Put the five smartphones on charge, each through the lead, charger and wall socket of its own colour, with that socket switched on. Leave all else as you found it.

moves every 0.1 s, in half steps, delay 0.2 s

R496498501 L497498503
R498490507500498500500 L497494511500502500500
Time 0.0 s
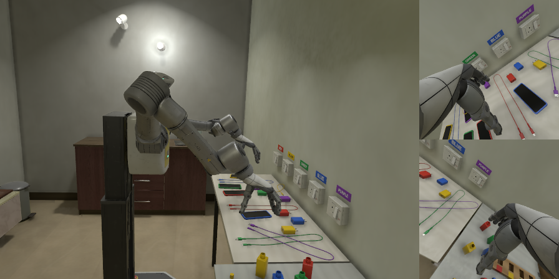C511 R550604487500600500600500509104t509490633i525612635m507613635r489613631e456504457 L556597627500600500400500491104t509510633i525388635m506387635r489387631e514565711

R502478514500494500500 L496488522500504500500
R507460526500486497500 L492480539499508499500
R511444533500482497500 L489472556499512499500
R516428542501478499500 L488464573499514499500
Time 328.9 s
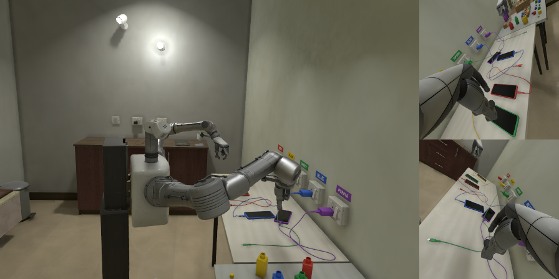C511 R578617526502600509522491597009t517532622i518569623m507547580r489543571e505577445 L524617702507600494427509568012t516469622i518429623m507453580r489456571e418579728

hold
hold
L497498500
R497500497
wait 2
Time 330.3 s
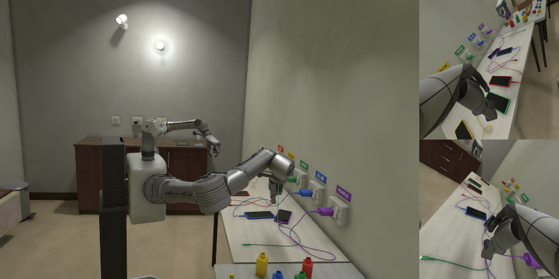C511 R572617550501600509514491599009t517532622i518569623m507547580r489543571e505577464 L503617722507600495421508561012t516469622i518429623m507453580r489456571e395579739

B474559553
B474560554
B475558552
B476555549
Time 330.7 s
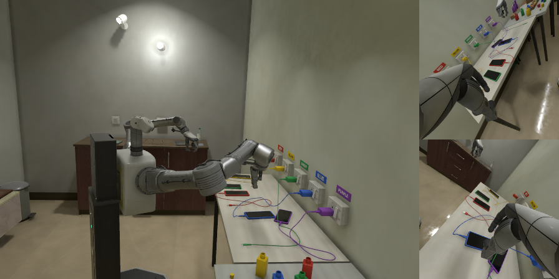C511 R556617594500600509498491600009t517532622i518569623m507547580r489543571e503577498 L461617753508600496413509548012t516469622i518429623m507453580r489456571e352579753

B479549544
B482541536
B487531527
B492521518
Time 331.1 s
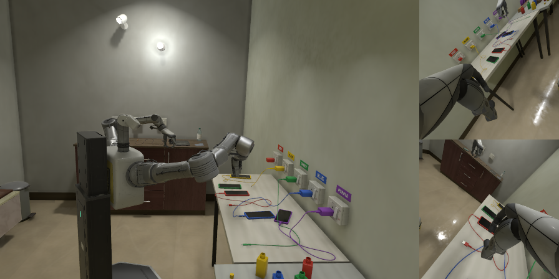C511 R536616629499600508486492599009t517532622i518569623m507547580r489543571e497577526 L422617775508600496407509537012t516469622i518429623m507453580r489456571e315579760

B497510509
hold
hold
hold
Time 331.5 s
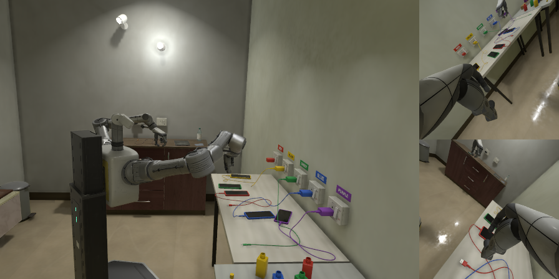C511 R531617637499600508482491598009t517532622i518569623m507547580r489543571e495577534 L412617779508600497406509534012t516469622i518429623m507453580r489456571e305579761

hold
hold
hold
hold
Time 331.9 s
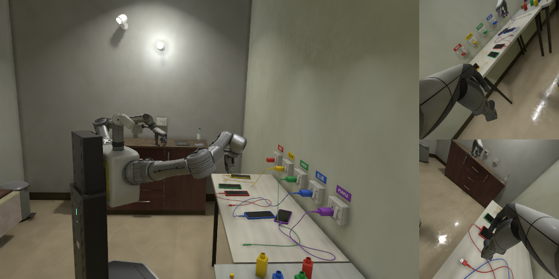C511 R531617637499600509482491598009t517532622i518569623m507547580r489543571e495577534 L412617779508600497406509534012t516469622i518429623m507453580r489456571e305579761

R503516497
R509538498497502500500
R517566495494506500500
R522584494493506498500
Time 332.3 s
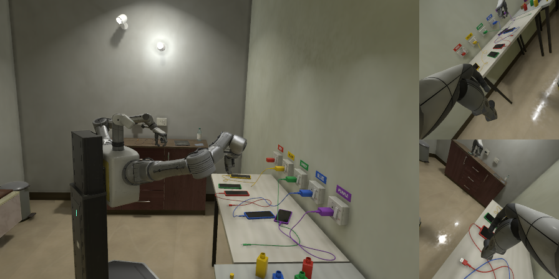C511 R532621636499600508483492598009t517532622i518569623m507547580r489543571e495578534 L412617779508600497406509534012t516469622i518429623m507453580r489456571e305579761

R523596493492506497500
R526598493492506497500
R524594494493508498500
R522586494493506498500
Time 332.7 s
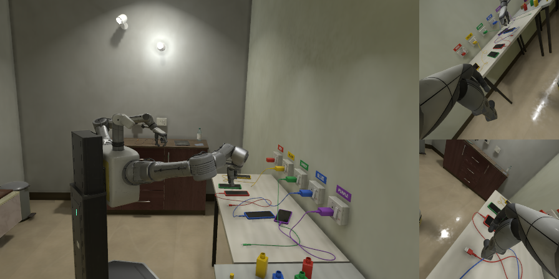C511 R538640635500600502487498599009t517532622i518569623m507547580r489543571e498582536 L412617779508600497406509534012t516469622i518429623m507453580r489456571e305579761

R516566494494504500500
R510546496496504498500e512508513
R506522497
hold
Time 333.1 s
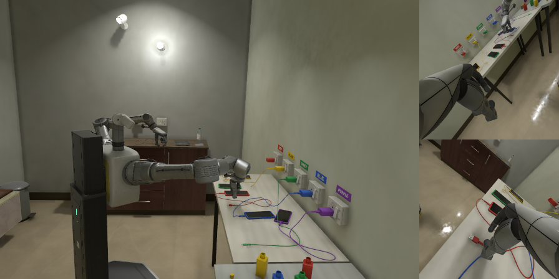C511 R542656634500600498491502600009t517532622i518569623m507547580r489543571e501586538 L413617779508600497406509534012t516469622i518429623m507453580r489456571e305579761

hold
hold
hold
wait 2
R500498500
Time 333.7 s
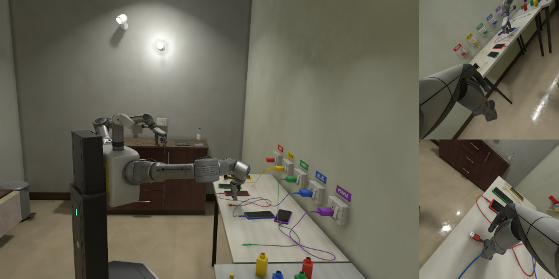C511 R542656634500600498492503600009t517532622i518569623m507547580r489543571e501585538 L412617779508600497406509534012t516469622i518429623m507453580r489456571e305579761

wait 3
R497512500
R497526500
R497536500
R497538500
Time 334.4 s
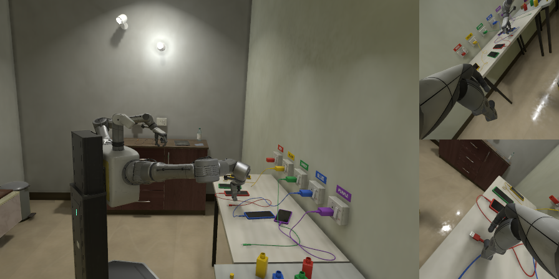C511 R542659634500600497492503600009t517532622i518569623m507547580r489543571e502586539 L412617779508600497406509534012t516469622i518429623m507453580r489456571e305579761

R497532500500498500500
R499522499
R499516499500500500500
R499514499
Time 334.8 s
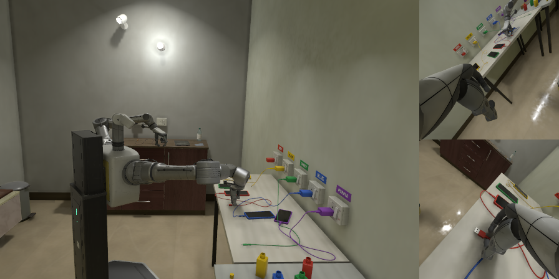C511 R542666634500600497491503600009t517532622i518569623m507547580r489543571e503589540 L412617779508600497406509534012t516469622i518429623m507453580r489456571e305579761

Ri500501501
hold
hold
Rt501503500i500499502
R499510496t501505500i500497501
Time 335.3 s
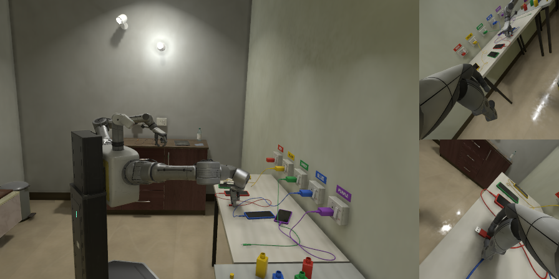C511 R542667635500600498491502600009t517532622i518568622m507547580r489543571e503589540 L412617779508600497406509534012t516469622i518429623m507453580r489456571e305579761

hold
Rt501504500i500497501
Rt501504501
Ri500498502
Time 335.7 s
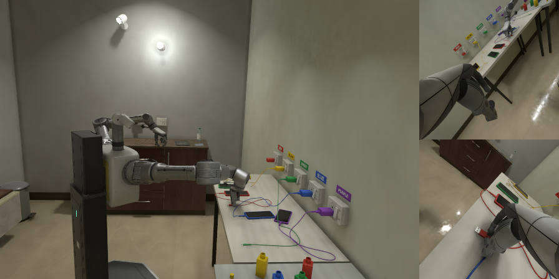C511 R542667635500600498491502600003t517537622i519566622m507547580r489543571e504589540 L412617779508600497406509534012t516469622i518429623m507453580r489456571e305579761

Rt501504501i500498502
Rt501505500i500497501
Rt501505500i500497501
Rt501505500i500497501
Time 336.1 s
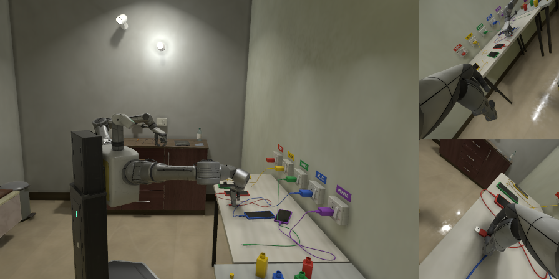C511 R542667635500600498491502600000t518541622i519563623m507547580r489543571e504589540 L412617779508600497406509534012t516469622i518429623m507453580r489456571e305579761

Ri500497501
Rt500504498i500497499
Rm500501499r500500499
R499512496t500504498i500496499m500501498r500500498
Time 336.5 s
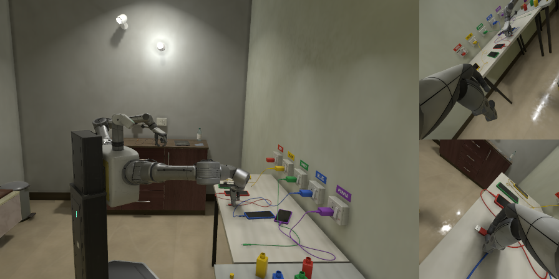C511 R542667635500600498491502600000t519544622i519562623m507546580r489543571e504589540 L412617779508600497406509534012t516469622i518429623m507453580r489456571e305579761

Rt500504499
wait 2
R499508496
R499506496
R499504496
hold
R499502496
R499498496
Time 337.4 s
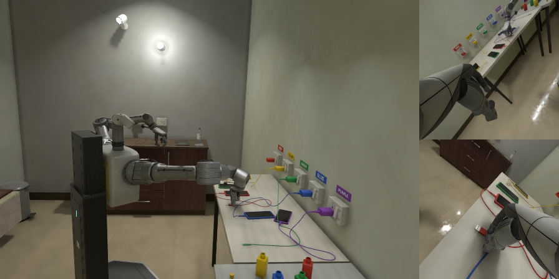C511 R542667635500600498491502600000t519544622i519561622m507547578r489543569e504589540 L412617779508600497406509534012t516469622i518429623m507453580r489456571e305579761

R497496497
R497492497
R499486499
R499480499t500505498i501496498m500500499r500500499
R499476499t500506498i501495498
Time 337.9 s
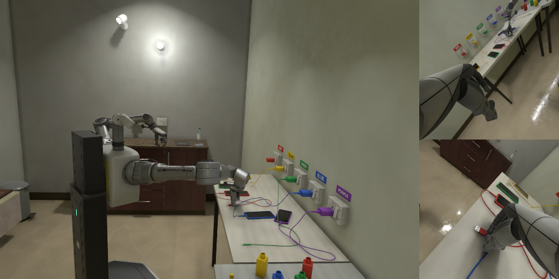C511 R542666634500600497491503600000t519544622i519561623m507547578r489543569e503589540 L412617779508600497406509534012t516469622i518429623m507453580r489456571e305579761

R499474499i501494497m500500498r500501498
R499472499t500507497i501493497
R499478499t500508497i501492496
Rt501509496i502491496
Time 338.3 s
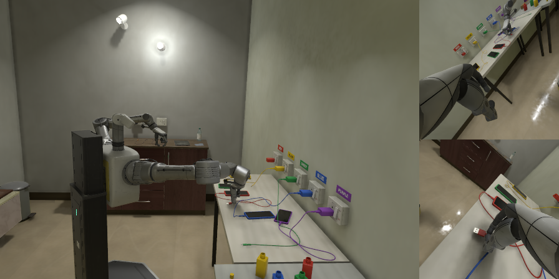C511 R542661634500600497491503600000t519545622i519561623m507547576r489544568e502587539 L412617779508600497406509534012t516469622i518429623m507453580r489456571e305579761

R499496501t501510496
Rt501511496i502490495m500500499r500500499
Rt501511495i502489494
Rt501512495i502488494
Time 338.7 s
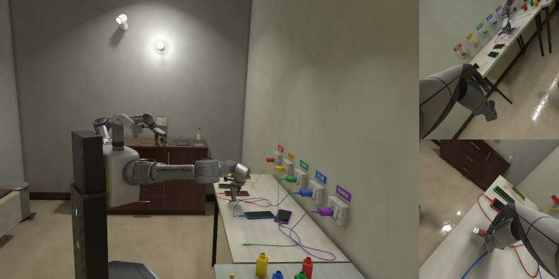C511 R542659634500600497491503600000t519545622i520561623m507547575r489544567e502587539 L412617779508600497406509534012t516469622i518429623m507453580r489456571e305579761

Rt501513494i502487493
Rt501513494m500500499
Rt501514493i501486492r500500499
Rt501515493i502485492
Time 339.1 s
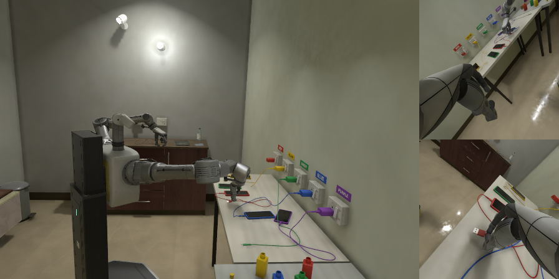C511 R542659634500600497491503600000t519545622i520561623m507547575r489544566e502587539 L412617779508600497406509534012t516469622i518429623m507453580r489456571e305579761

Rt501516492i503485491
R499494499500502500500t502517492i504484491m500500499
R501478499499510501500t502517492i501483490
R506460503498522504500t502518491i501482489r500500499
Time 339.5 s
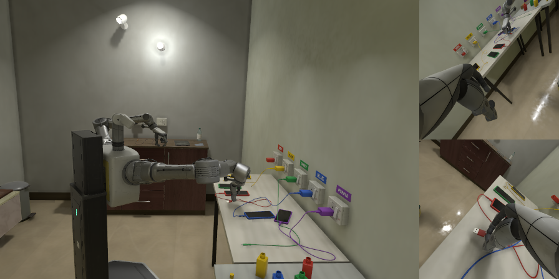C511 R542659634500600497491503600000t519546622i523561623m507547574r489544565e502587539 L412617779508600497406509534012t516469622i518429623m507453580r489456571e305579761

R515452508498544510500t502519490
R525452513498562513500t502520490i504482489m500500499
R533452516498572513500t502520489i502481488r500501499e501484510
R539456519501576513500t502521489i503480487
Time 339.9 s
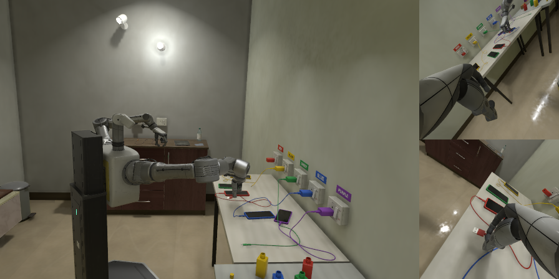C511 R544651636494600496515505599000t519546623i521561623m507547573r489544564e501584538 L412617779508600497406509534012t516469622i518429623m507453580r489456571e305579761

R543460521504576513500t503521488
R543464521505576514500t503522488i504479486
R543464521506576513500t503523487i504478486m500500499
R544466519507576510500t503523487r500500499
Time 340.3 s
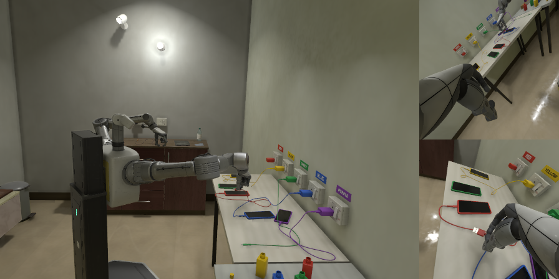C511 R552642640483598503563508577000t519545623i520561623m507547572r489545564e503583542 L412617779508600497406509534012t516469622i518429623m507453580r489456571e305579761

R544466519510576508500t503524486i505477485
R543466521512576508500t503525485i505477484e519496536
R543468521514576506500t503526485i505476484m500501499e519494539
R543470521512578505500t503526485i505476483
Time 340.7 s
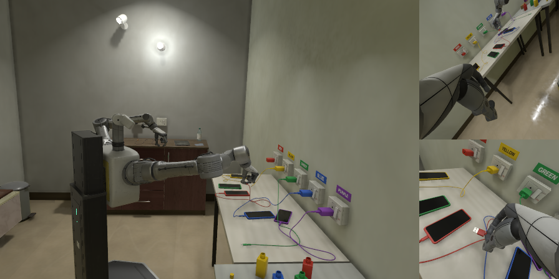C511 R562635645481596520594512533000t519545623i519560623m507547571r489545563e506582547 L412617779508600497406509534012t516469622i518429623m507453580r489456571e305579761

R541470522513578502500t504527484i506475482
R540468523514576501500t504527484r500500499
R540468523514576498500t504528483i506474481m500500499
R537468523513576496500t504529482r500501499e523496573
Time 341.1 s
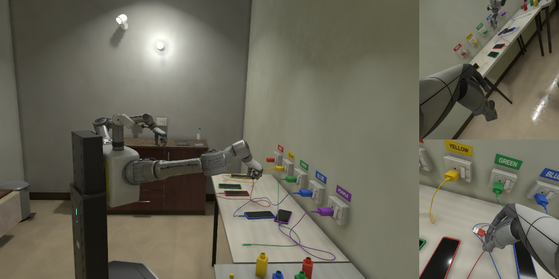C511 R572628651494592538597515479000t519545623i519560623m507548570r489545563e510582557 L412617779508600497406509534012t516469622i518429623m507453580r489456571e305579761

R537468526513576494500t504529482i506473480e521492583
R534468526512572492500t504530481e520494587
R529474520509562492500t504531481i506472479e517498584
R521480514506546495500t505531480i507471478m500500499e511498569
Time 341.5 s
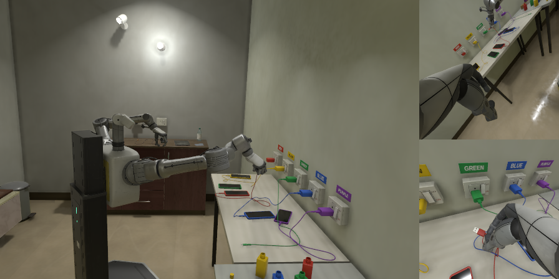C511 R581621656519587544572518433000t519545623i519560623m507548569r489546561e514580573 L412617779508600497406509534012t516469622i518429623m507453580r489456571e305579761

R510488508503524497500t505532479i507471477r500500499
Rt505532479i507470477
Rt505533478i508470476
R499500499499500499500t505533478
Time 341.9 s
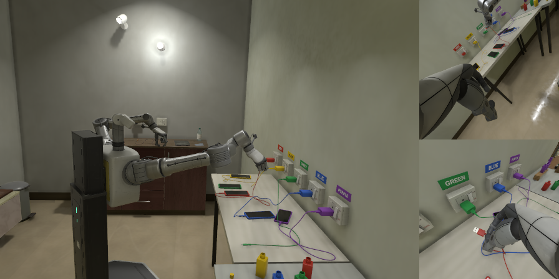C511 R586618659534585541552519417000t519546623i519561623m507548569r489546561e515580581 L412617779508600497406509534012t516469622i518429623m507453580r489456571e305579761

R499500499t505533478
Rt505533478m500500499
Rt505533478
Rt505533478
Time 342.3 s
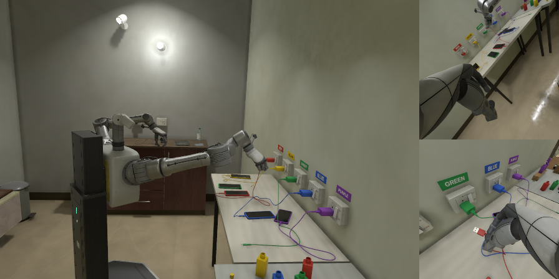C511 R586618659534585540552518416000t519546623i519561623m507548568r489546561e515580581 L412617779508600497406509534012t516469622i518429623m507453580r489456571e305579761

R499500496t505533478
Rt505533478
Rt505533478
Rt505533478
Rt505533478
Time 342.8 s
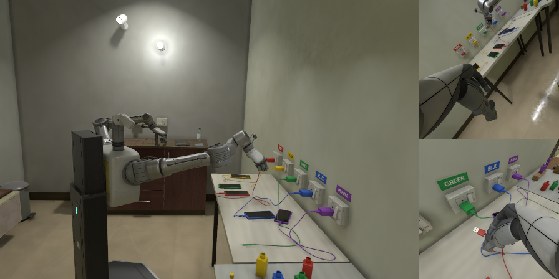C511 R586618659534585540552518416000t519546623i519561623m507548568r489546561e515580581 L412617779508600497406509534012t516469622i518429623m507453580r489456571e305579761

Rt505533478
Rt505533478 B501501500
Rt505533478 B502505498
Rt505533478 B505510496
Rt505533478 B507515494
Rt505533478 B510519492
Rt505533478 B512523490
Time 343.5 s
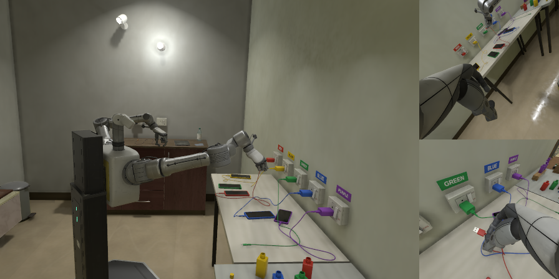C511 R585618660534585540551519416000t519546623i519561623m507548568r489546561e514580583 L413617781508600497406509534012t516469622i518429623m507453580r489456571e305579766

Rt505533478 B515527488
Rt505533478 B517532486
Rt505533478 B519536484
Rt505533478 B521540483
